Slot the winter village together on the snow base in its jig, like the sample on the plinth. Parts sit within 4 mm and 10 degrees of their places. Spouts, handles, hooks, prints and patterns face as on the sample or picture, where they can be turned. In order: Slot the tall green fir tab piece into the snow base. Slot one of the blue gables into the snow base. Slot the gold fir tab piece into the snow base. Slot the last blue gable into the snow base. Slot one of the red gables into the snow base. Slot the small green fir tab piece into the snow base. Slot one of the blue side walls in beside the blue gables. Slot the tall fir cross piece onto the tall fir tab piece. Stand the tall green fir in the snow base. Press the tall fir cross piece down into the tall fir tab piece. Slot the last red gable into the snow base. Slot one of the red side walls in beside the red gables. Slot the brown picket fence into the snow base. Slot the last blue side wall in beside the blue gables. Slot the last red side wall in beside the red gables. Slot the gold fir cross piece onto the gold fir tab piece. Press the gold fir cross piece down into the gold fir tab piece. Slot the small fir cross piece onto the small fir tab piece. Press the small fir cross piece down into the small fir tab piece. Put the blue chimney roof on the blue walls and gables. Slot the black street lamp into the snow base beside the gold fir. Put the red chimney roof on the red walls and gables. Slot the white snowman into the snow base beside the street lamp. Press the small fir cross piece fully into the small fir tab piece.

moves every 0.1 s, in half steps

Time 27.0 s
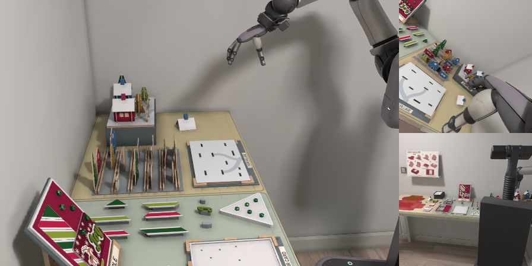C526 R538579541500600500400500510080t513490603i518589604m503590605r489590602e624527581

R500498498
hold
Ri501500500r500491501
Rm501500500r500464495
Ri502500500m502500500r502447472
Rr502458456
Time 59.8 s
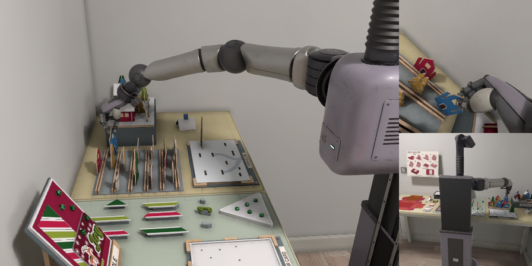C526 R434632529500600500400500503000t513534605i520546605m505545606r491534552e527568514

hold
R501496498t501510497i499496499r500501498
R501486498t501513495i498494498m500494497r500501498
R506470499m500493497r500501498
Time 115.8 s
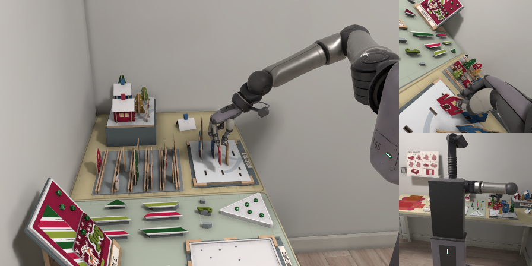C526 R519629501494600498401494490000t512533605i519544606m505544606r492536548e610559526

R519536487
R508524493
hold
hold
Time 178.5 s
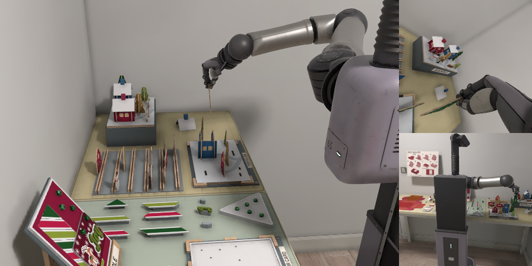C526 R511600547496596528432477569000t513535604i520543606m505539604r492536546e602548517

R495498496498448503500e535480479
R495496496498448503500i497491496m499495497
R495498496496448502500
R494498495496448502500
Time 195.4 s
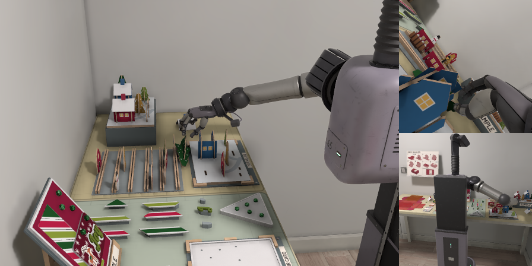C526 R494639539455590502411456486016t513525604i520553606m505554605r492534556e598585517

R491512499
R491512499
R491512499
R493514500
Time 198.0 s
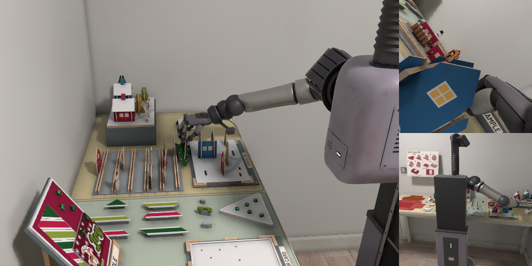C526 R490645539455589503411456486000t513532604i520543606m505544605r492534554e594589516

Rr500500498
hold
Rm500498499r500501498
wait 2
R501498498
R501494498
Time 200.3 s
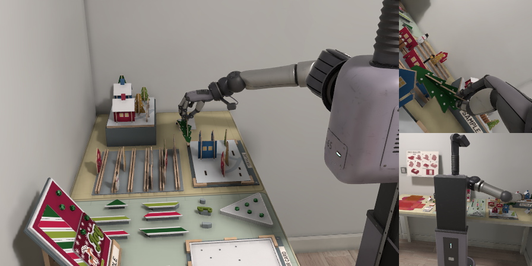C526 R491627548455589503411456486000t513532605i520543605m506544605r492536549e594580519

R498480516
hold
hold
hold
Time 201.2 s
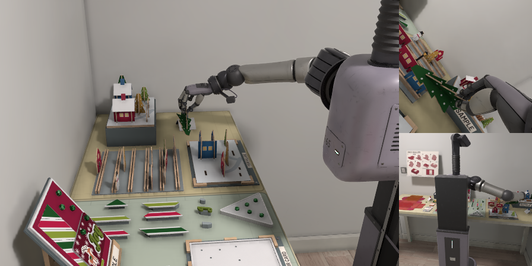C526 R490624554455589504411456486000t513532605i520543605m506544605r492536549e593579525

B500450499
R498504506 B500452499
B500463500
B500480500
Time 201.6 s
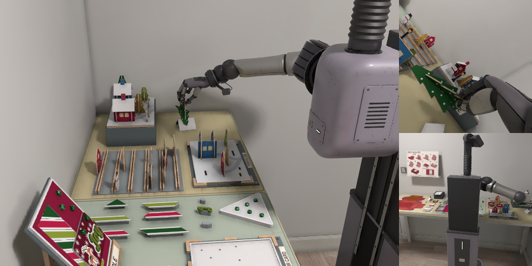C526 R488626576455589503411456486000t513532605i520543605m506544605r492536549e591579544

hold
hold
hold
hold
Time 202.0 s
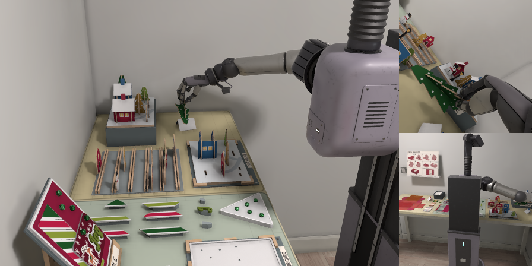C526 R488624576455589504411456486000t513532605i520543605m506544605r492536549e591579545

hold
hold
hold
hold
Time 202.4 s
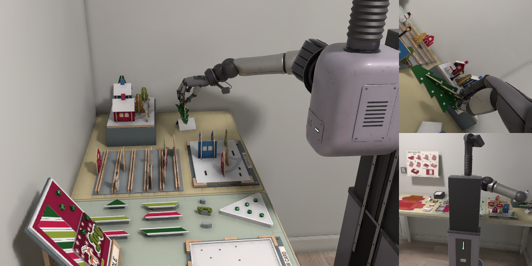C526 R488625576455589503411456486000t513532605i520543605m506544605r492536549e591579546

hold
R501500498498500499500
R510502497486502495500
R519504494474506491500
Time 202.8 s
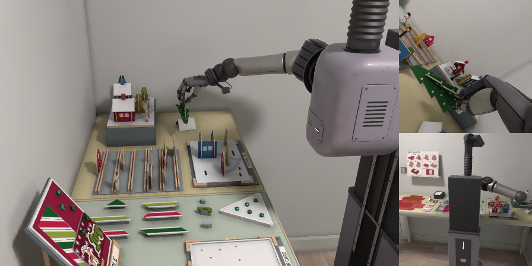C526 R488625576456590502411456487000t513532605i520543605m506544605r492536549e591579546

R529508494464508489500
R532510494458510487500
R534510495456510485500
R535510493456510485500
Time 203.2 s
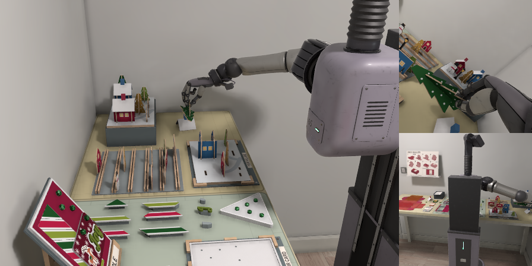C526 R493627575461591485408461500000t513532605i520543605m506544605r492536549e592577546

R535510493456508485500
R535512493456508485500
R535514493456508485500
R535514493456510485500
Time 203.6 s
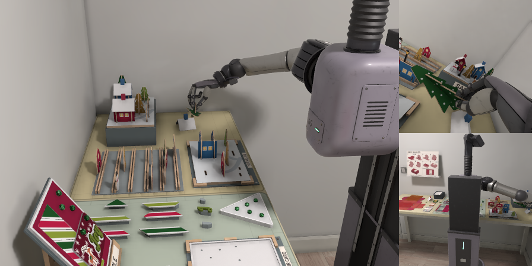C526 R499629574467588465405470512000t513532605i520543605m506544605r492536549e592576546

R535514493456510485500
R535514493457510484500
R535514493456510483500
R535512493456510485500
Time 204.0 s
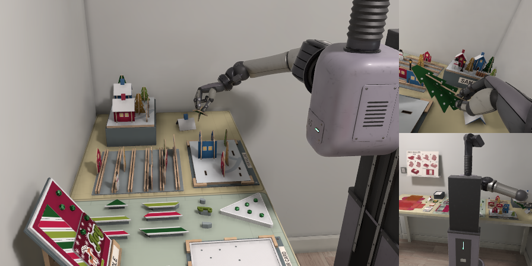C526 R505631573472580447404482523000t513532605i520543605m506544605r492536549e592576546

R534514490456508485500
R534514490456508485500
R536514491456508485500
R535516493459510485500
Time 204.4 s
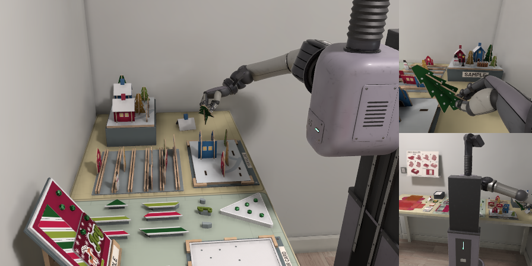C526 R510633571475567430405496531000t513532605i520543605m506544605r492536549e591576546

R524524495468506489500
R514534495
R504538498
R500540497
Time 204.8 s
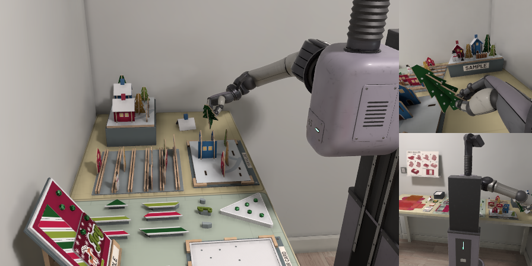C526 R514637570476558422406505533000t513532605i520543605m506544605r492536549e588579546

R500536497
R500530497
R500522497
R500516497
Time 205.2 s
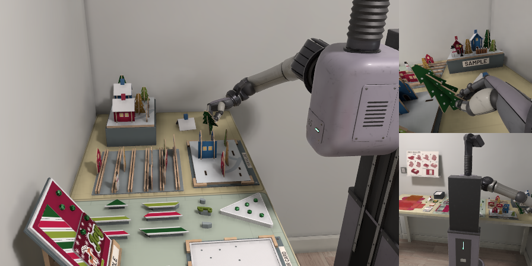C526 R514643570476558422406505533000t513532605i520543605m506544605r492536549e585582546

hold
hold
hold
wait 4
R500502497
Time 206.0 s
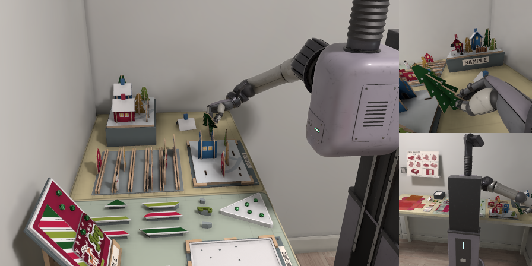C526 R514644570476558422406505533000t513532605i520543605m506544605r492536549e585582546

R500506497
R500508500504502498500
R499508502508502499500
R500506503512500497500
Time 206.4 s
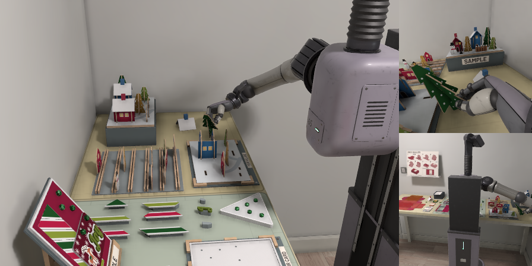C526 R514645570476559423406505534000t513532605i520543605m506544605r492536549e585583546

R502502501518500496500
R502502501522500494500
R502502501525500493500
R500502500527500493500
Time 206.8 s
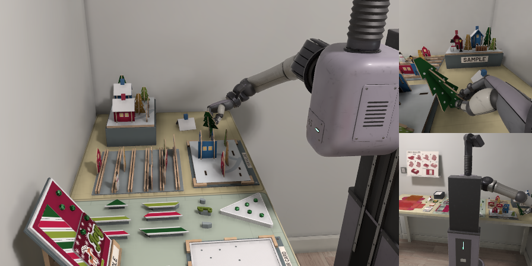C526 R514646571477567430406504534000t514532605i520543605m506545606r492536549e587580546

R500502500529500494500
hold
R500500497514500498500
hold
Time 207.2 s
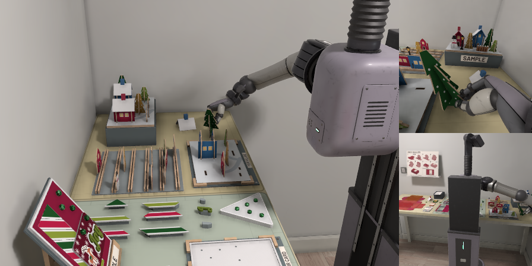C526 R514646572479576438406502534000t514532605i520542605m506545606r492536549e590577546

hold
hold
hold
R500502497504500498500
R500502497510500497500
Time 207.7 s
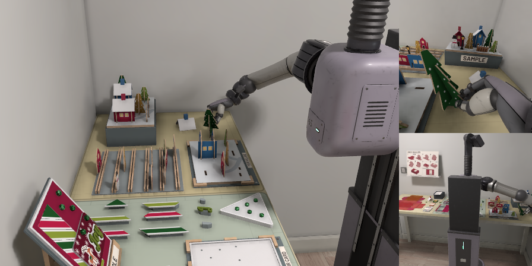C526 R514646572479577440406502534000t514532605i520542605m506545606r492536549e590577546

R500500497516500495500
R500500497522500494500
R498500496527500493500
R499502494533500492500
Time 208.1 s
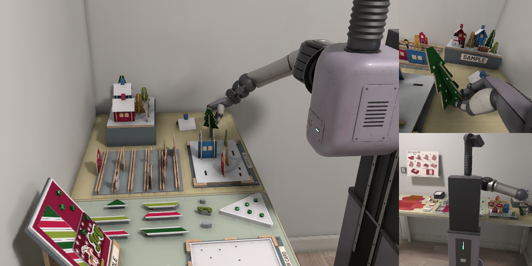C526 R514646572482583448406501534000t514532605i520542605m506545606r492536549e592574546

R499502494537500490500
R499500494540500489500
R497500493543500489500
R497500490543500489500
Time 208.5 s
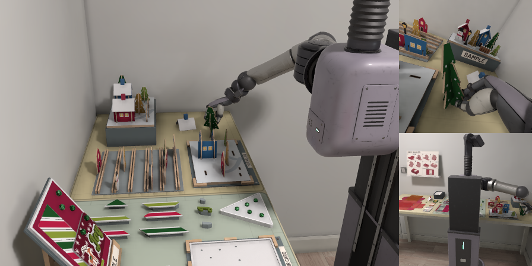C526 R514647573486593465406499535000t514532605i520542605m506545606r492536549e594567546

R497500490533500492500
R497500493
Ri499497500
hold
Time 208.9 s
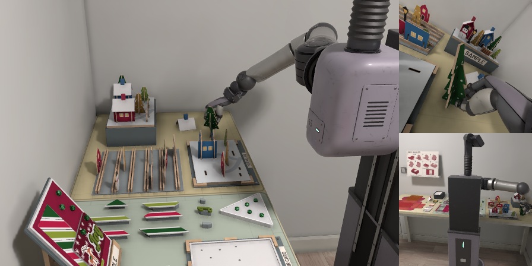C526 R514647572489597479406497534000t514532605i520543605m506545606r492536549e594562547

hold
hold
R498496496t501509497i499496498m499496498
R498490496t501510497r500500499
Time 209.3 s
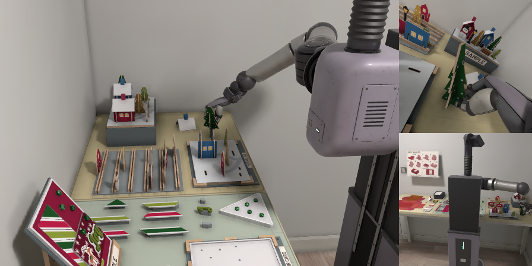C526 R514647572489597479406497534000t514532605i520542606m505545606r492536549e594561547

R498482496494494498500r500500498
R497476493487488501500
R491472486480482500500
R486470475474478498500
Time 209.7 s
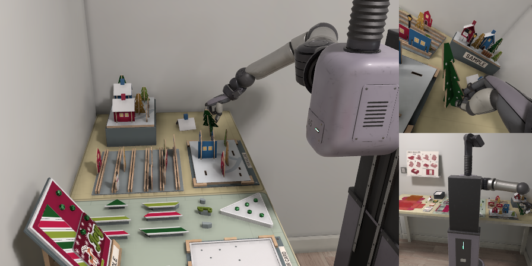C526 R514644571491596474405499530000t514532605i521543605m505544605r492536548e594562546

R481470461471476499500i498494498r500501499e485522504
R475474450470476498500e482520504
R470482439468476499500
R468490432468476499500
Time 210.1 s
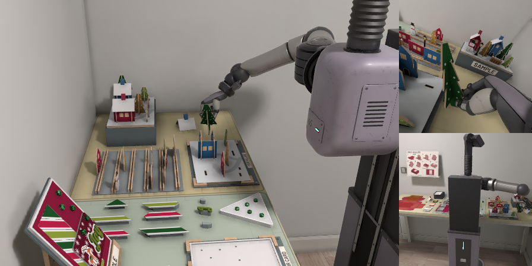C526 R511640564496591458402504517000t514532605i521543606m505544605r492536547e592565547

R467500429471476499500
R467506429473478500500
R471514437478482499500
R474520447483486500500
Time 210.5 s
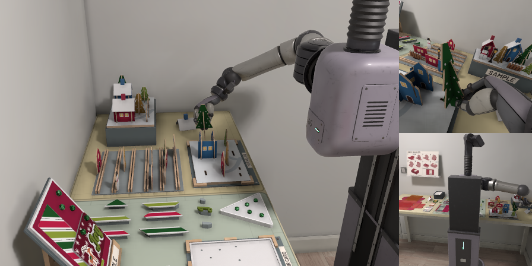C526 R506640553502583445400505504000t514532605i521543606m505544605r492536547e586568548

R484524461
R487524473
R495520484
R497514490
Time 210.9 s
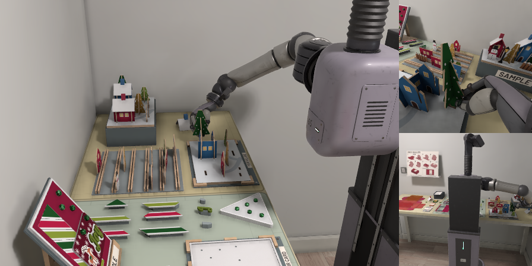C526 R504644548504581441400506501000t514532605i521543606m505544605r492536547e582569549

hold
R500504497
hold
hold
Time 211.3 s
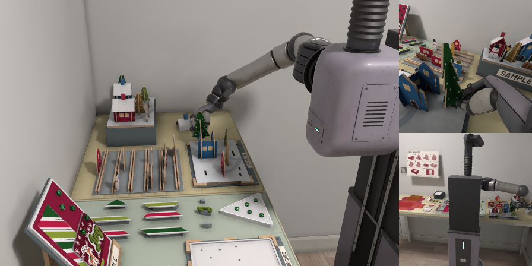C526 R504645548504581441400506501000t514532605i521543606m505544605r492536547e581570549

hold
Rt500510497m500497499
hold
hold
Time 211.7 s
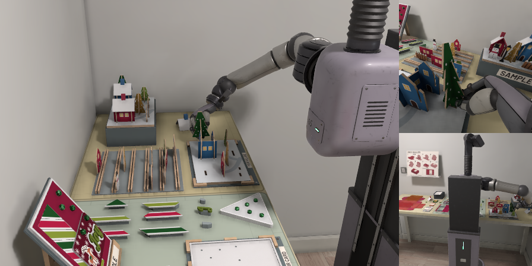C526 R504645548504581441400506501000t514532605i521543606m505544606r492536547e581570549

hold
R501502498486498502500
R501504498472496504500
R503506500461494506500
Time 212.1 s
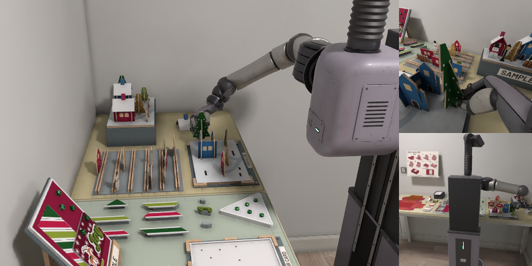C526 R504645548504577437400505499000t513532605i521543606m505544606r492536547e580571549

R502504501460494508500
R499500502470496508500
R499498502
hold
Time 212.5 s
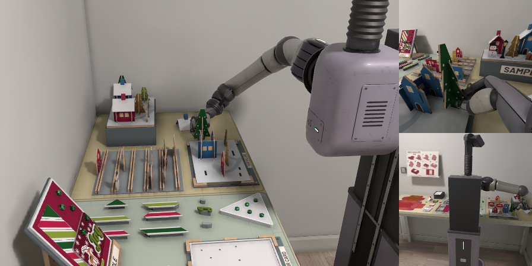C526 R504646548503565424400501496000t513532605i521543606m505544606r492536547e572573549

hold
hold
hold
hold
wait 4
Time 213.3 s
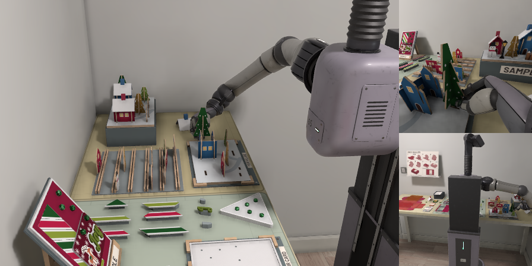C526 R504646548503564423400500496000t513532605i521543606m505545606r492536547e571573549

R504502498500506500500
R506504499500510500500
R506506499
hold
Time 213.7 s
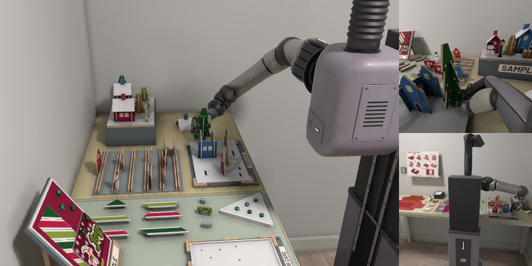C526 R504647548500564423400500500000t513532605i521543606m505545606r492536547e573573549

R498502499500500500500
R498500499
hold
hold
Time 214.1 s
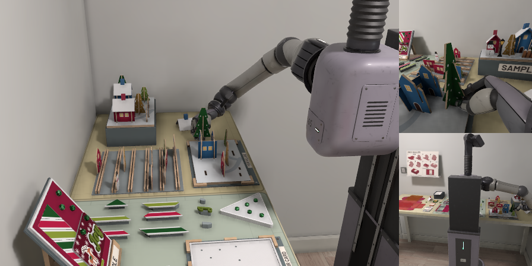C526 R504647548500564423400500500000t513532605i521543606m505545606r492536547e572573549

hold
R500502497
R500506497
R500508497
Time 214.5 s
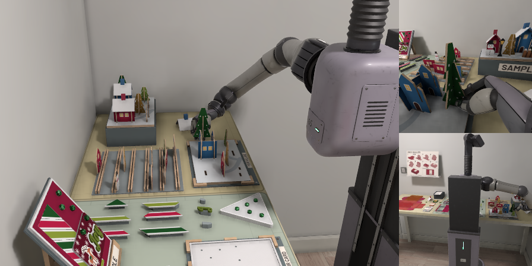C526 R504648548500564423400500500000t513532605i521543606m505545606r492536547e572573549

R498510496
hold
hold
hold
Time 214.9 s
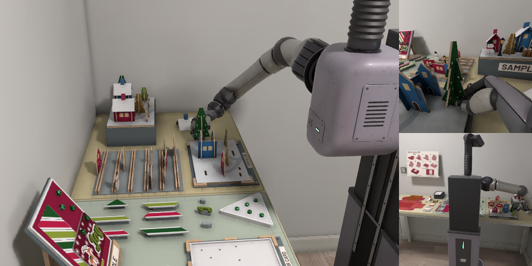C526 R504648548500564423400500500000t514532605i521543606m505544606r492536547e570573549

hold
hold
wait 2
R502504494512500501500t499514494i497492497m500495497
R501504491525500503500t500518492i497490496m500493496
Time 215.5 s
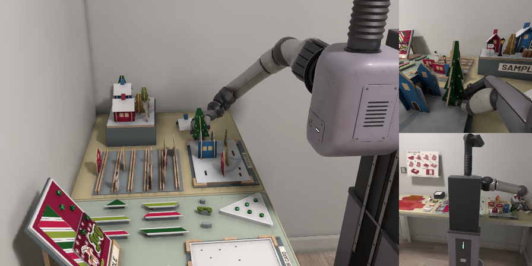C526 R504648548500565424400500500000t514533604i520543606m505544605r492536547e570573549

R504502491534500505500
R504498495535502506500i496489495m499494497
R504498495528502506500
R501500496
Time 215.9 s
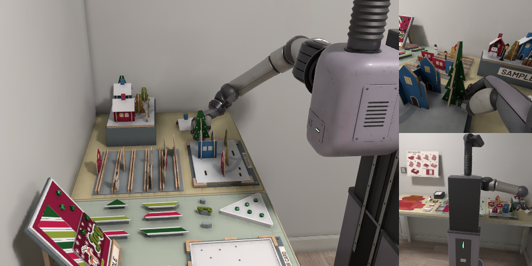C526 R504648548497577436400497500000t513534604i518543606m505544605r492536547e579572549

hold
hold
hold
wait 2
R500502500501500498500t500508497i500494498m500496498
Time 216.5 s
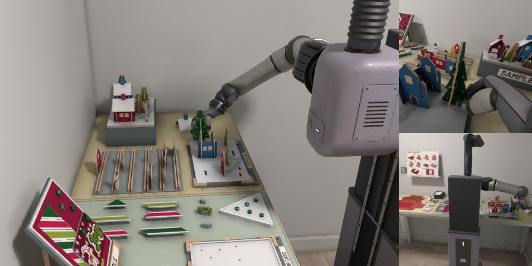C526 R504648548497578437400496500000t513534604i518544606m505544605r492536547e580572549

R500500500t500499500i500499500m500499500
Rt500499500i500502500m500502500
Rt500498500i500503500m500503500
Rt500497500i500504500m500504500
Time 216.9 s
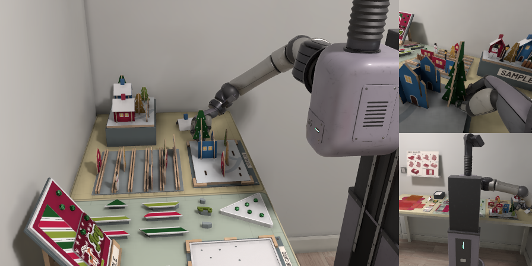C526 R504648548497578437400497500002t514531604i518545606m505546606r492536547e580572549

Rt499494500i499508500m500507500r500499502
Rt499495500i500506500r500499504
Rt500497500i501504499r500499504
Rt500499500r500499505
